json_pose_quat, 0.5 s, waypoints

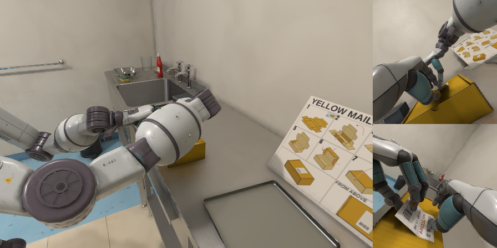R 888 1 113, 5 40 -92, 11 91 40, 43, tips 23 27 153, 30 90 154, 6 90 154. L 798 -23 117, 71 -6 -70, -70 8 -71, 15, tips 21 -39 153, 30 -75 154, 6 -74 154. Base. Camera 578 -737 523, 36 81 -46, 91 -41 -2
{"right": {"position": [0.888, 0.001, 0.113], "rotation": [0.012, 0.060, 0.977, 0.205], "gripper": 0.043, "thumb": [0.023, 0.027, 0.153], "index": [0.030, 0.090, 0.154], "middle": [0.006, 0.090, 0.154]}, "left": {"position": [0.798, -0.023, 0.117], "rotation": [0.264, -0.617, 0.685, -0.282], "gripper": 0.015, "thumb": [0.021, -0.039, 0.153], "index": [0.030, -0.075, 0.154], "middle": [0.006, -0.074, 0.154]}, "base": [0.000, 0.000, 0.000]}

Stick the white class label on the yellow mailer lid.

{"right": {"position": [0.889, 0.000, 0.108], "rotation": [0.013, 0.060, 0.976, 0.207], "gripper": 0.049, "thumb": [0.020, 0.021, 0.154], "index": [0.030, 0.090, 0.155]}, "left": {"position": [0.741, -0.020, 0.139], "rotation": [0.265, -0.615, 0.687, -0.281], "gripper": 0.023, "thumb": [0.021, -0.036, 0.153], "index": [0.030, -0.078, 0.154], "middle": [0.006, -0.078, 0.154]}, "base": [0.000, 0.000, -0.001]}
